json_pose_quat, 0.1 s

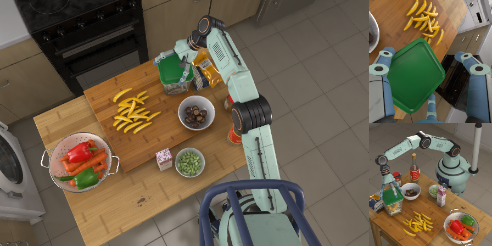R 670 29 216, 17 57 -81, 95 13 29, 140, tips 0 -84 146, 55 32 149, -73 47 144. Camera 112 319 1294, 27 -20 -94, -48 -88 4
{"arm": {"position": [0.670, 0.029, 0.216], "rotation": [0.115, -0.592, -0.743, -0.289], "gripper": 0.140, "thumb": [0.000, -0.084, 0.146], "index": [0.055, 0.032, 0.149], "middle": [-0.073, 0.047, 0.144]}}

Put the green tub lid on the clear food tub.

{"arm": {"position": [0.670, 0.030, 0.219], "rotation": [0.115, -0.591, -0.743, -0.290], "gripper": 0.142, "thumb": [0.000, -0.086, 0.145], "index": [0.057, 0.033, 0.149], "middle": [-0.075, 0.048, 0.143]}}
